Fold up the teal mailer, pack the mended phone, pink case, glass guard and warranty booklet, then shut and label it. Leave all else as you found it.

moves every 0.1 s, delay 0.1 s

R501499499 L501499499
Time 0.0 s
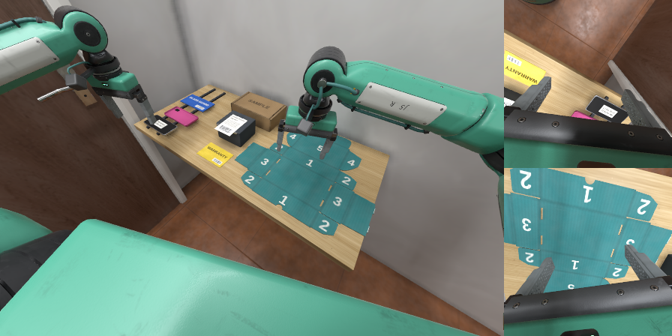C551 R529590335500600500404500527110e613550298 L406580363501600499404501526110e346541294 E515551

R501497499 L501496499
R501491499e499492501 L501490499e501490501
R500482499e499484501 L500482498e501483501
R500475498e499479501 L500475498e501479502
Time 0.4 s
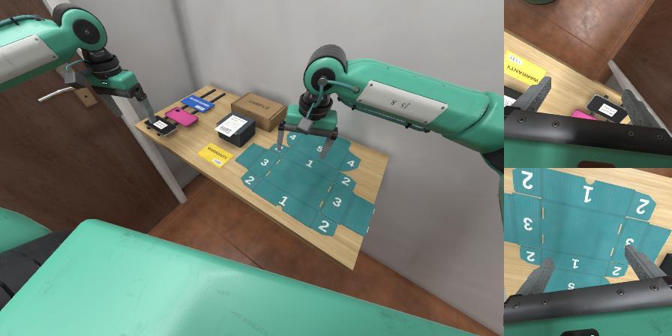C551 R529589335500600500404500527110e613550297 L406579363501600499404501526110e346541293 E515551

R501475498e499478500 L501474498e501477502
R501479499e500480500 L501478499e501478502
R501479499e499481501 L501478499e501478502
R501478499e499480501 L500478499e501477501
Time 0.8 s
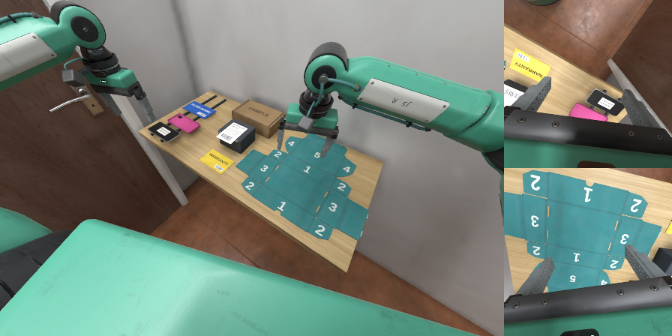C551 R529588335500600500404500527110e613550298 L406579363501600499404501526110e346541294 E515551

R500479499e499480500 L501478499e501478501
R500482498e499484500 L501482498e501482502
R501486498e500486501 L501487498e500484501
R501493499e500491500 L500493499e500487501
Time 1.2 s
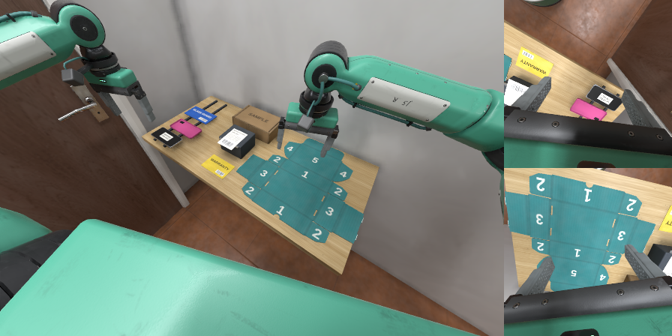C551 R528588335500600500404500527110e613550298 L406578363501600499404501526110e346541294 E515551

hold
hold
hold
hold
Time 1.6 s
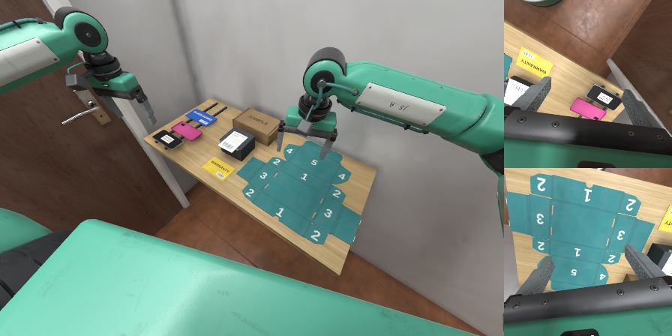C551 R529590335500600500404500527110e613550298 L406581363501600499404501526110e346540293 E515551

hold
L501498498 B493502492
B481505478
B467510462
B456514450
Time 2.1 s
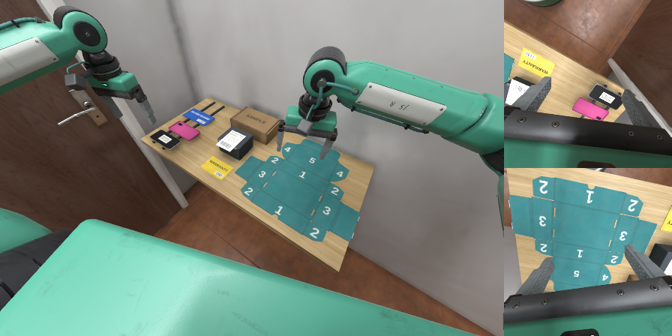C551 R528590335500600499404500527110e613550296 L406581362501600499404501526110e345540291 E515551

B448516441
B444517436
B445518437
B450517442
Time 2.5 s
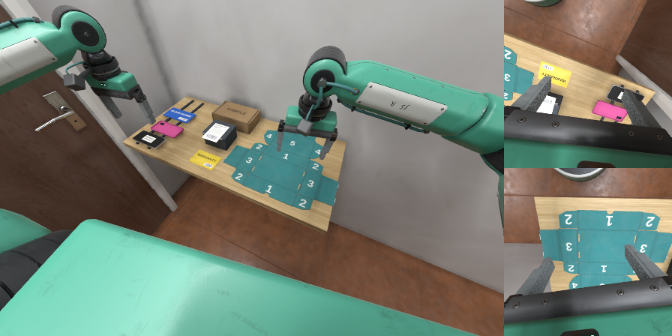C551 R528590335500600500404500527110e613550298 L406580362501600499404501526110e345541293 E515551

B458513451
B469509464
B483505480
hold
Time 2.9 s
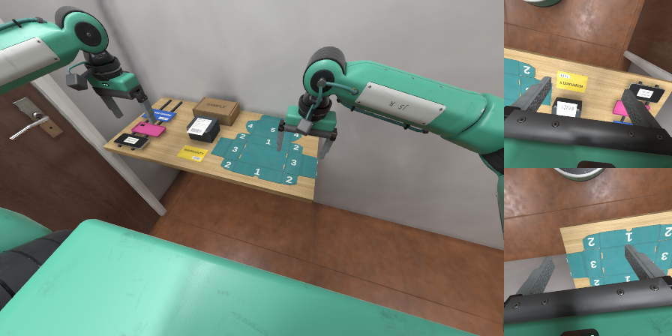C550 R529590336500600500404500527110e613550299 L406580363501600499404501527110e346540295 E515551

hold
hold
hold
hold
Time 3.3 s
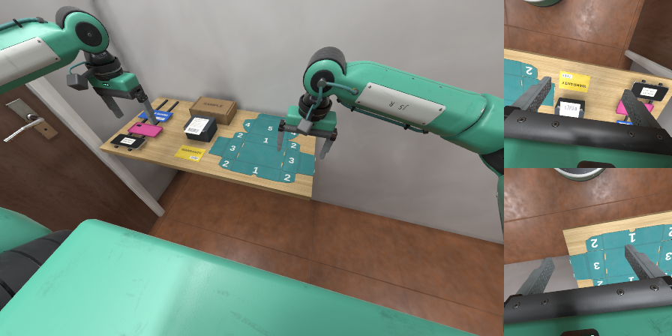C551 R529590335500600499404500527110e613550297 L406581363500600499404501526110e346540293 E515551

hold
hold
hold
R504516515503500504500 L517512507496491497500
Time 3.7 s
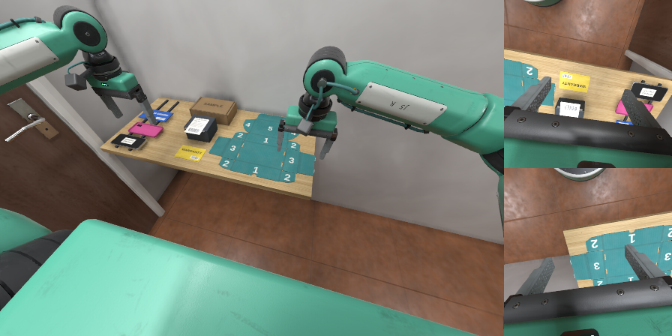C551 R529590335500600500404500527110e613550298 L406580363501600499404501526110e346540294 E515551

R508532531505500507482 L533524514493482494488e517488528
R511539538506501508500 L541530519491478493500e520492533
R511539538506501508473 L541531520491478493487e522493533
R509538537507500508500 L539530518492478493500e523492531
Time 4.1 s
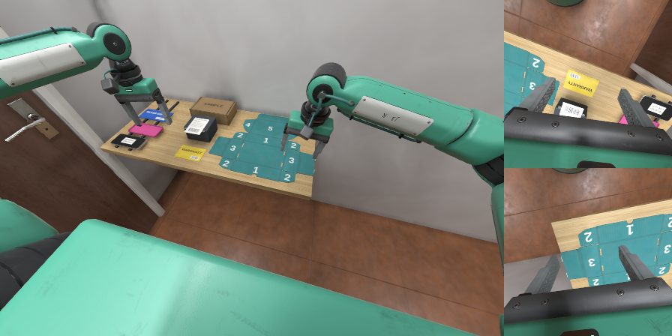C551 R531601346492600505404491527092e615558296 L417589368508599491401509505098e351537303 E515551

R509537537507500509482 L539529517492478492488
R509537537507500509500 L540528518492478492500
R509538538507501508482 L541529520492478493488
R509538538507501508500 L541529520492478493500
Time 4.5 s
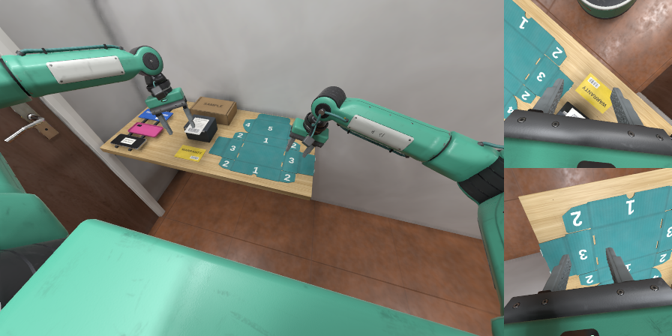C551 R535618363480597514406477526055e617570294 L434602376523596483406517471073e361535315 E515551

R509537538507501509464 L540529520492478492487
R509537538507500509500 L540529520492478492500e527513527
R509534535507500508500 L540529520491478492488e529512526
R506521521505501505500 L540529521492478492500e528517524
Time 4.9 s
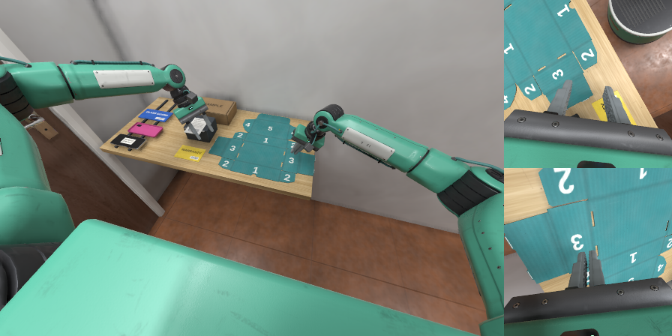C551 R539635380468592523410463524000e614581293 L451616385538590480422520440048e372540327 E515551

R502507507 L540529522492478493488e525529521
L540528521492477493500e525532520
L540528521492477492476
L540528522492478492500
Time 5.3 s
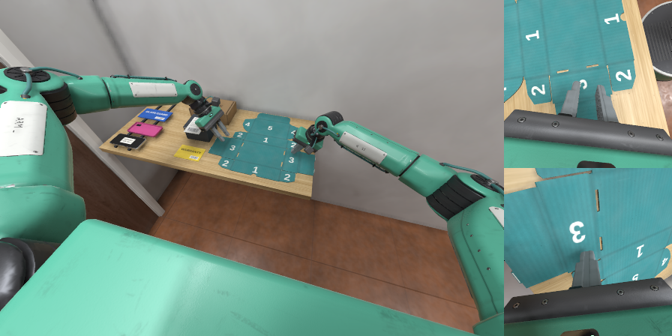C551 R540640385464590527412458523000e612585292 L468629394553583484448517416024e383549336 E515551

L537527521492479493500e527533514
L524516513495487496500e516527507
L508505504499495498500e506512502
Le502503501
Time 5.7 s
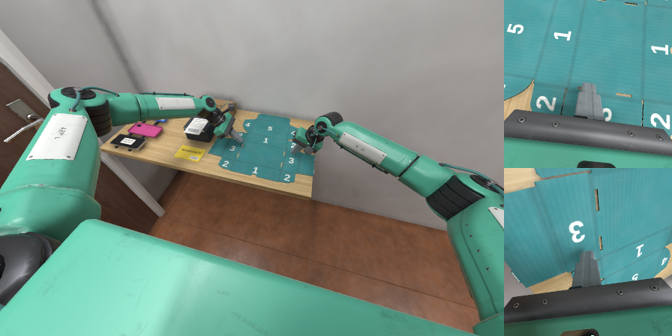C551 R540640385464589527412458523000e612585292 L482640402564577491474510404000e392561341 E515551

hold
hold
hold
hold
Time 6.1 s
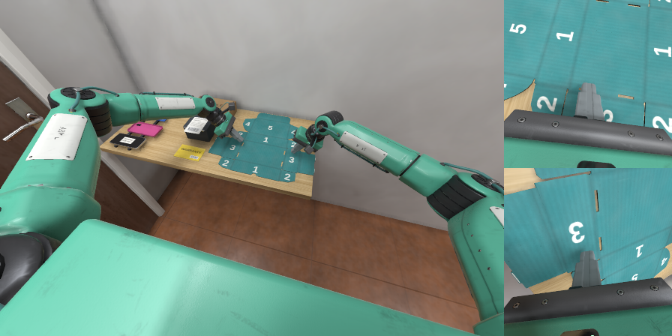C551 R540639385464589527412458523000e612585292 L483639403564576492475510404000e392560341 E515551

R500498498 L501498498
L501497497
R501498498
hold
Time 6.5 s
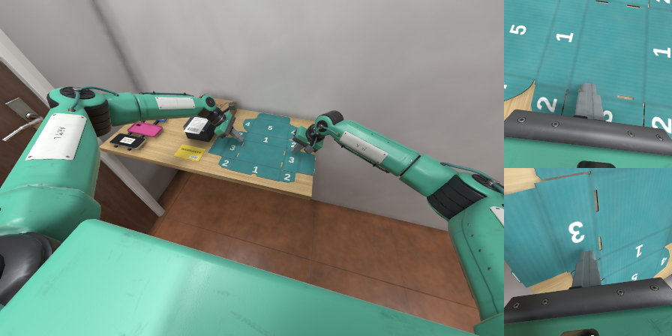C551 R540639385464589527412458523000e612585292 L483639402564576492475511404000e392560341 E515551

hold
hold
R500508498 L501508499
R500517498 L501516499
R500518499 L501518500
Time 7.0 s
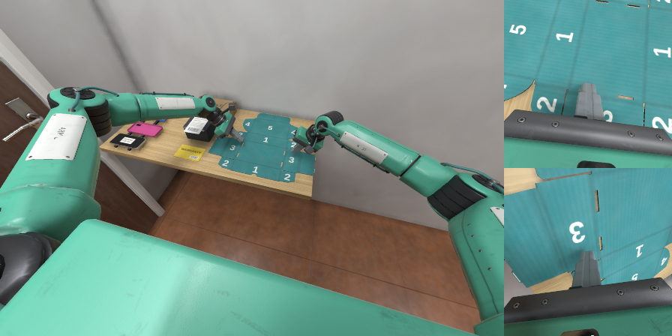C551 R540640385464589527412458523000e612585292 L483640402564576492475511404000e392561341 E515551

R501513499 L500513500
R501511499 L500508499
hold
hold
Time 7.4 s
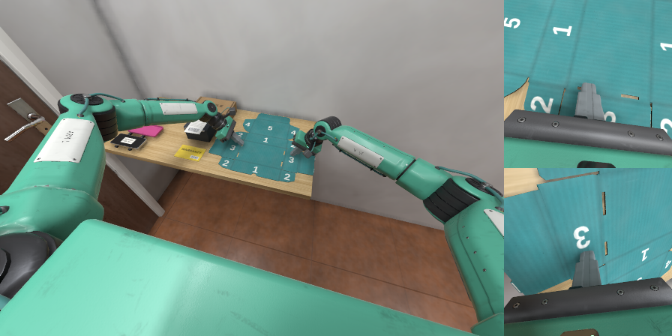C551 R540644386464589528412457522000e612588293 L483644403565576492475511404000e394565342 E515551

R501507497 L500505498
R501504494 L500504494
R501503486 L500503486
R502504476 L501503476
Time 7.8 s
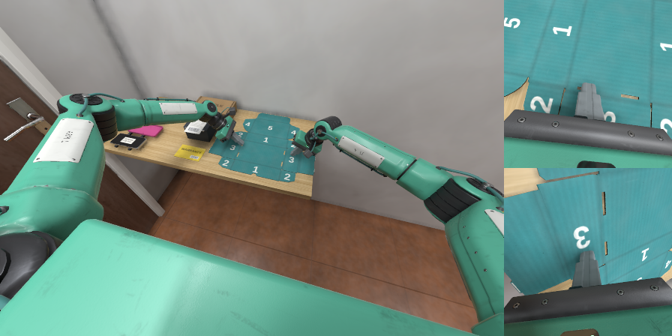C551 R540644385464589528412457522000e612587292 L483644402565576492475511404000e393564341 E515551

R504505465 L503503466e489492495
R505505459 L504504459
R504505456 L504504454
R503505456 L503504453
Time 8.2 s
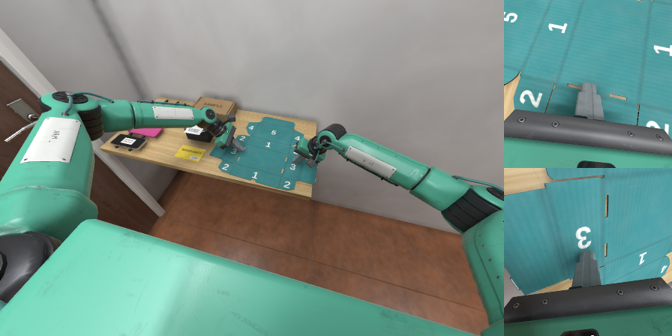C551 R541644373464589528412458522000e620588285 L484645390565576493476511404000e387561338 E515551

R503505457 L503504455
R503505459 L504504457e493491496
R502505466 L504504464
R502504474 L503504472
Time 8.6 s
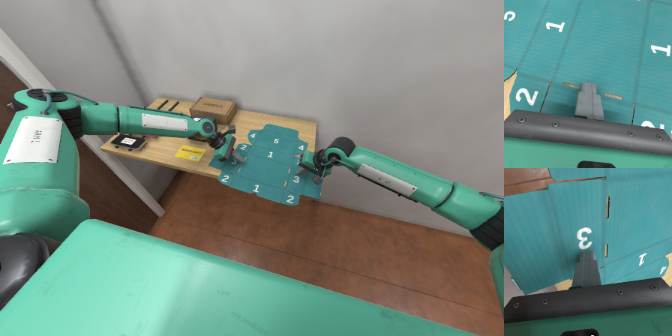C551 R543644356465589529412458523000e629588275 L485645373565576493476512404000e380557335 E515551

R501504484 L502504483
hold
L500504495
hold
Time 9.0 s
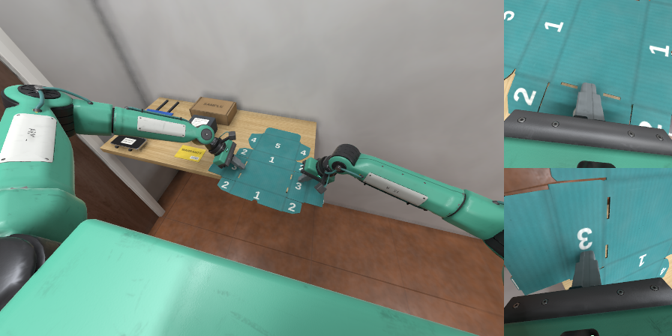C551 R543645350465589528412458523000e632588272 L485645367565576493476512404000e379555334 E515551

hold
hold
L500504495
L499504490
R500504497 L498504483
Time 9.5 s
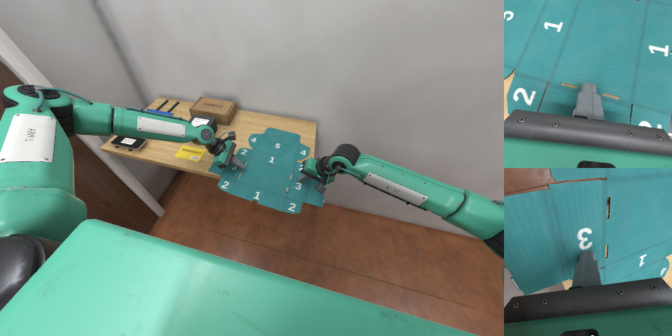C551 R543645350464589528412458523000e632588272 L485645366565576493476511404000e378555334 E515551

L498504479
R500504498 L498504480
L499504485
hold
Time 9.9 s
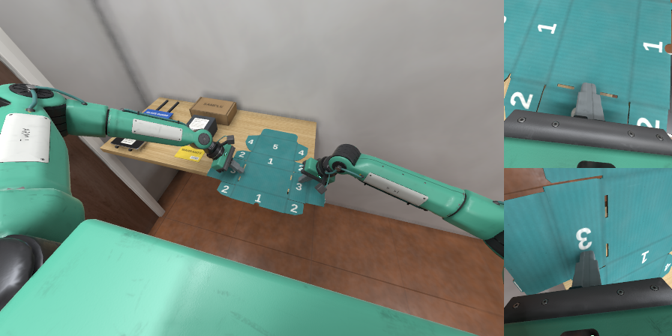C551 R543645350465589527412458522000e632588272 L484645361565576493476512404000e376554332 E515551

R500504499
hold
R500502499 L500503497
R499496499499502500500 L499496498
R496490498497505499500 L497489500498501500510
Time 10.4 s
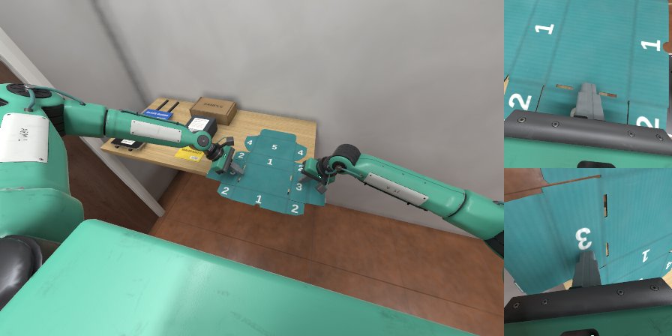C551 R543645350464589527412458523000e632588272 L484645360565576493476511404000e376554332 E515551

R488489497493512498500 L493487508496501499506
R481493496490519497518 L488491514494501499515
R477497496488523497500 L485495517494502498500
R477498496487524497534 L485496518494502497537
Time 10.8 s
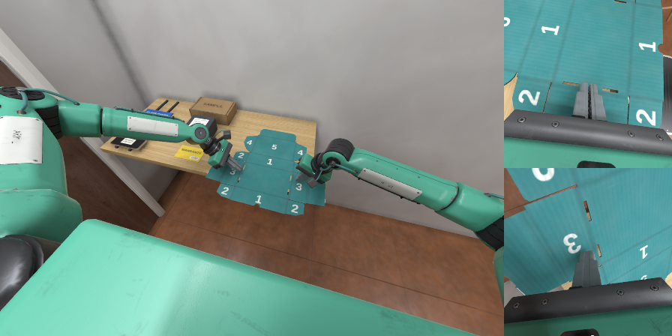C551 R538641349471593524417463541000e627587277 L481641363565575487475506403005e373555330 E515551

R477498495487524497500 L485496518493502497500
R478498495487524496540 L485495518493502498520e504506503
R478498495486524496540 L486496516494501498500e505503504
R477498495487524497538e470500523 L488498514494501498519
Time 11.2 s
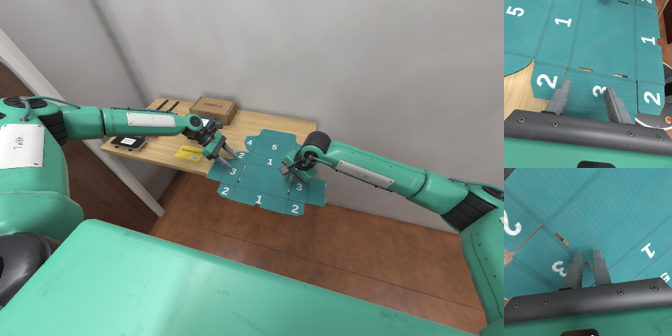C551 R528641347483598513436479574027e616588288 L474640371567570478471497404062e373559329 E515551

R478499494488523497500 L489500510494501498500
R482500495490520497514 L489501507495500498528e502513501
R488506496493513498500 L489504504496500498500e501516500
R494510497497506500500 L491504502496500499500e501515499
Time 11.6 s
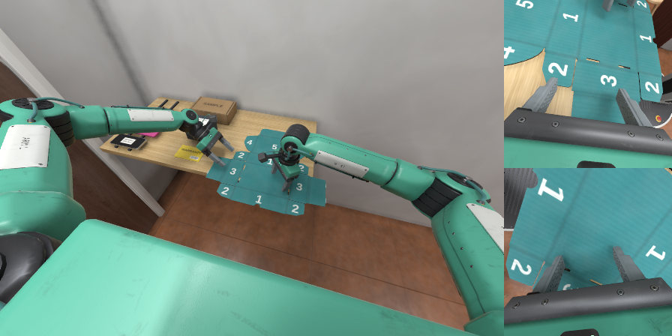C551 R519640345490599499465497593079e605588297 L469639376569566471470490405102e374561330 E515551

R499513498 L496502501497500499500e503509501
R501514499500500500500 L499501499
R501508499
hold
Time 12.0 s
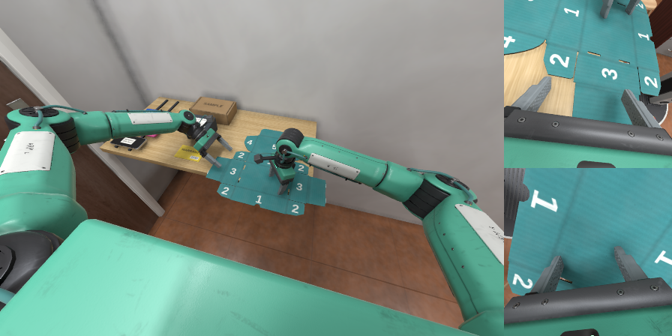C551 R517645345490599497470500595079e602591297 L466641377571563468470486406109e374565329 E515551

hold
hold
hold
hold
R500505499506500499500
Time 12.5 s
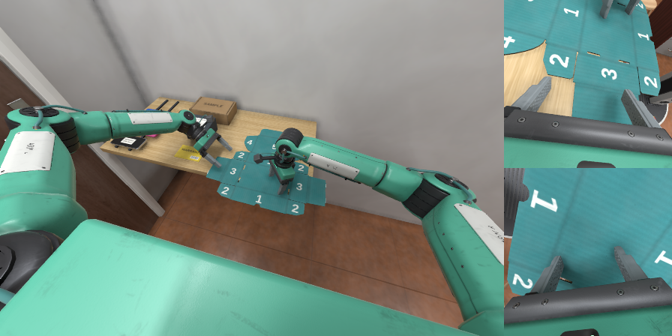C551 R517645345490599497470500595079e602590298 L466641377571563468470486406109e374565330 E515551

R500504499512500497500
R500504499515500496500
R500504499516500496500
R500504499516500497500
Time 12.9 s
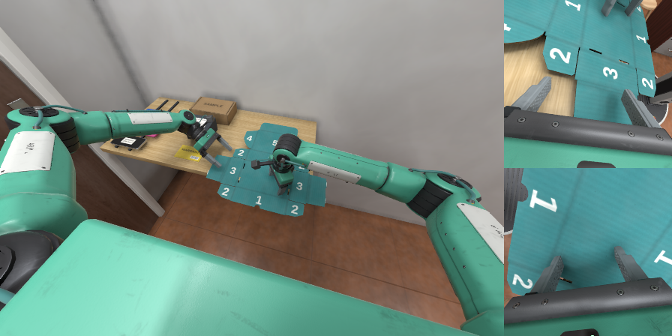C551 R517644345496599513470486594080e604589297 L466641377571563468470486406109e374565330 E515551

R500504499514499497500 L503499499
R500504499509499499500 L516500495
L529500491
L535499489
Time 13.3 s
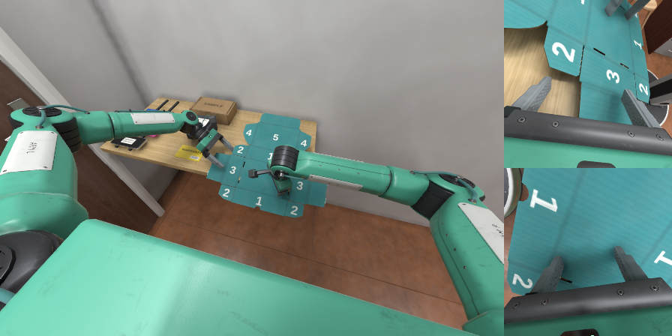C551 R518643345501596529468473591079e605589297 L471641376571563468470486406109e375566331 E515551

R501505500501500501500 L536499489
L536499488e519498513
R500506501500500502500 L535500487e517498511
R500506501495500503500 L522502491503500499500
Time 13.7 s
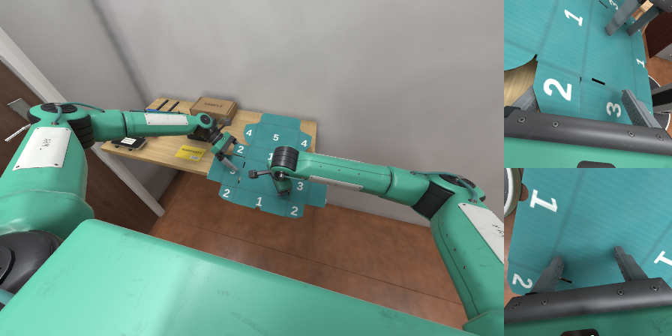C551 R518644344501596529468473591080e605589297 L486641372571563468470486406110e381566335 E515551

R500507501489500505500 L508505496505500497500
R500508502487500506500 L502506498506501496500
R500508501487500506500 L501506498506501496500
R500508501486500505500 L501505498506500495500
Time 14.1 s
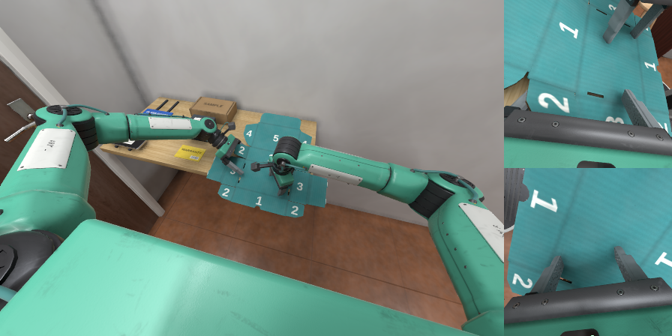C551 R517644345495599512469487594079e604589297 L489643370573562473470494405110e382568335 E515551

R501508501486501504500 L501503498506501495500
R501507501491501503500 L500503497506501497500
L500503496504501499489
R501506500 L499504495
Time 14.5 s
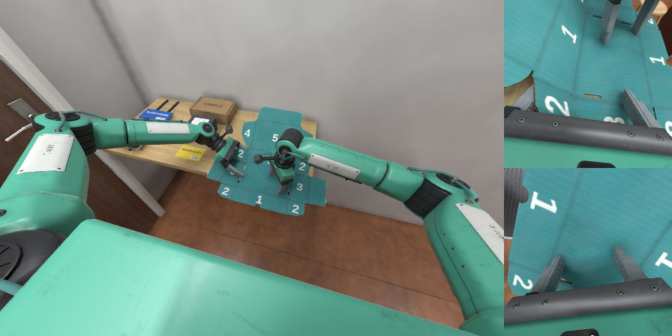C551 R517645345490599497470499595078e603590298 L489644370577560476471499404110e380571333 E515551

L499504493503501500480
L499506491
L499507491502501500492
L499508492
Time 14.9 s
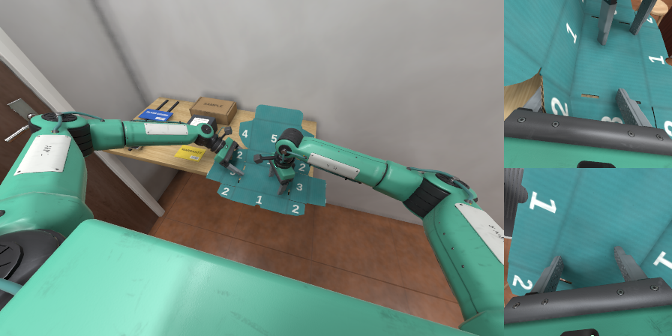C551 R517645345490599497470500595079e603590298 L489644369577559477471500404083e379571332 E515551

L499510492502501501485
L498511492
L498512491
hold
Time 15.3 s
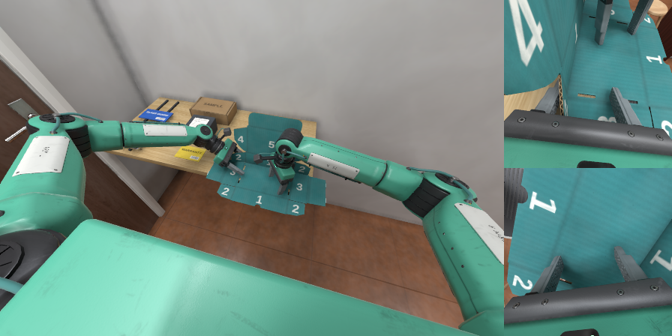C551 R517645345490599497470500595079e602590298 L488644367577559477471500404070e378571332 E515551

hold
hold
R501497496501498499500
R498489492504494498500
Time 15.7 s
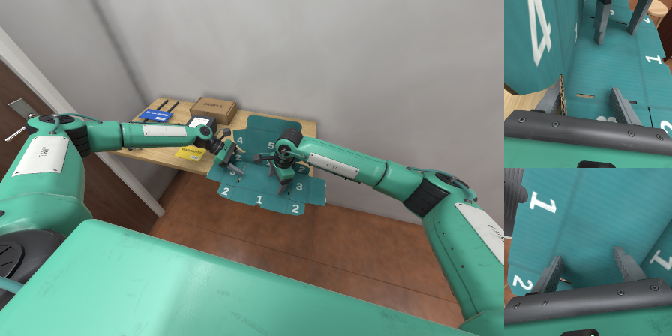C551 R517645345490599497470500595079e602590298 L488644367578559477471501404070e377571332 E515551

R488488484509487496497
R479492478513482493483
R474496475515479491500
R473496475516478491485
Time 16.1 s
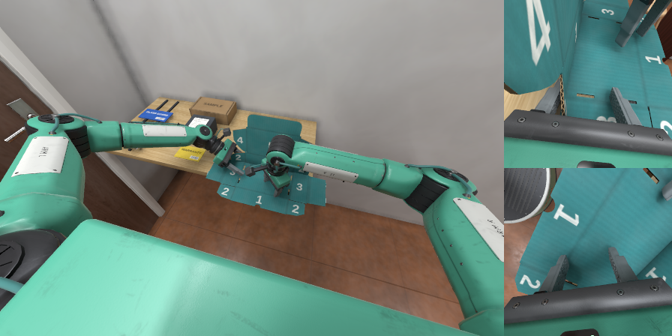C551 R511641338498599510450490586062e601587300 L488644367578559477471500404070e377571331 E515551

R472497474516477491500
R472497474516477491486
R472497475516478491500
R472496475516478492485
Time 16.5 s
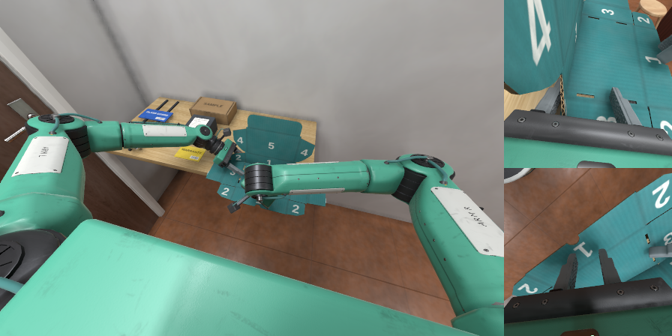C551 R499640327504594535422481560033e591583306 L488644367578559477471500404070e377571331 E515551

R473498477515479492500
R475501480514481492488
R482509490511486494500
R490518501507491496495
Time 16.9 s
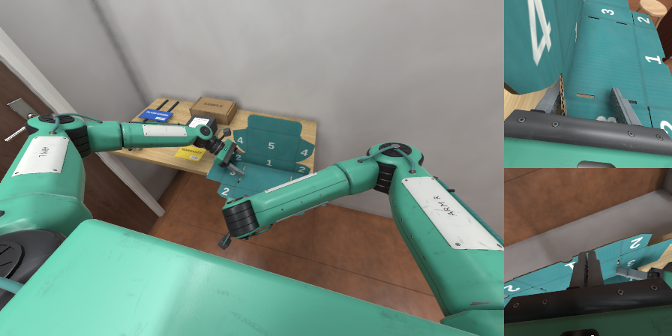C551 R487640318501583556406482530002e576579312 L488644367578559477471500404070e377571331 E515551

R497524511e499510498
R502525516500498500500e506513495
R505517517e508505497
R505504515
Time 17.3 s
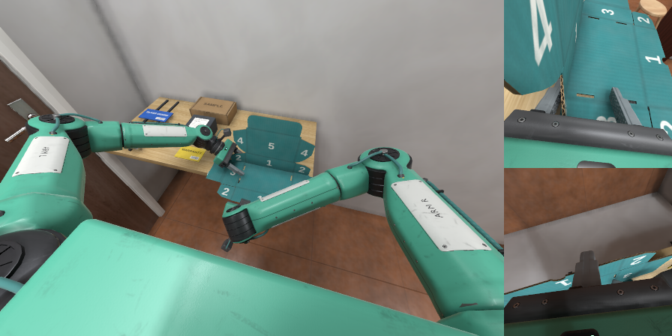C551 R486651323500581559404483523000e573582311 L488645367578559477471500404069e377571331 E515551

R504489512
R504477511
R504472512
R504472513
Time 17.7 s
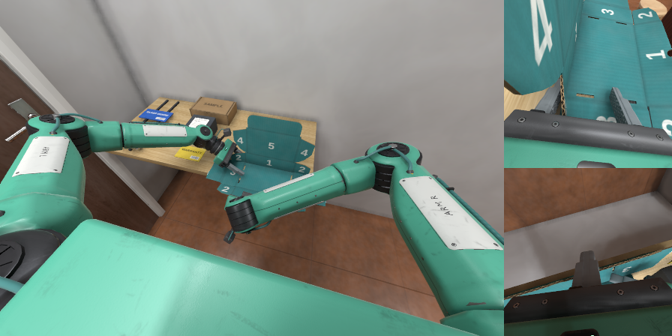C551 R487645328500581559404483523000e576579312 L488644367578559477471500404070e377571332 E515551

R505474515
R506477518
R507483523
R508488526501501500500
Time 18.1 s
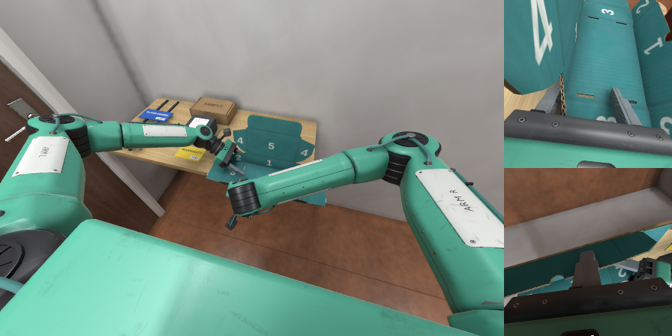C551 R489636334500581558404483523000e579571313 L488644367578558477471500404070e377571331 E515551

R508495525
R508500519
R509500499500499503500
R512499479499499505500
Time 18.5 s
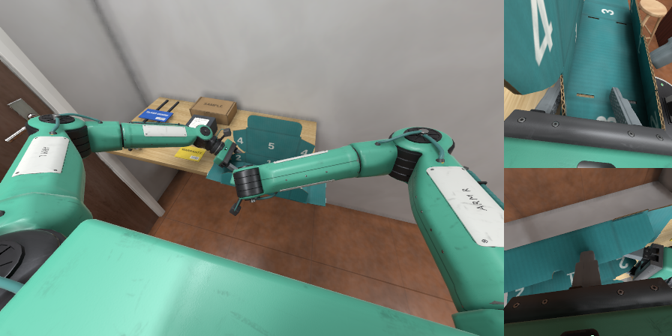C551 R492634343499581559404482523000e583568312 L488645367578558477471500404070e377571331 E515551

R519503468499498507500
R525508467499497509500
R532512470498497510500
R537512474497497510500
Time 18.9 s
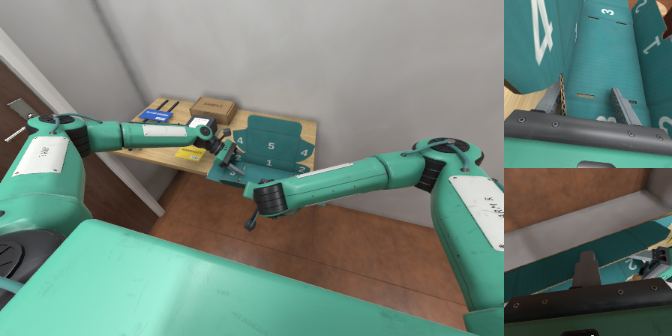C551 R500636330488581557406472520000e595571307 L488644367578558477471500404070e377571331 E515551

R541513477497497511500
R544513479498497511500
R545512482498496511500
R543509486498496510500
